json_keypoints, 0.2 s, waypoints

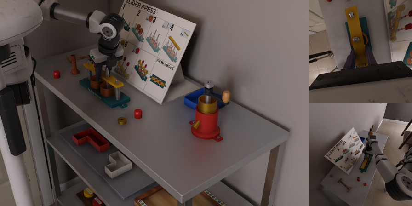R 618 21 76, 9 36 -93, 97 -25 0, 29. Base. Camera -301 -924 745, 68 52 -52, 61 -79 -1
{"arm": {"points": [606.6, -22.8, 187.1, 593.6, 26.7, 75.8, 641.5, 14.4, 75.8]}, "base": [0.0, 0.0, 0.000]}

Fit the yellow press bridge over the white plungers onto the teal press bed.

{"arm": {"points": [606.2, -22.8, 186.0, 585.6, 28.7, 74.7, 649.0, 12.5, 74.6]}}
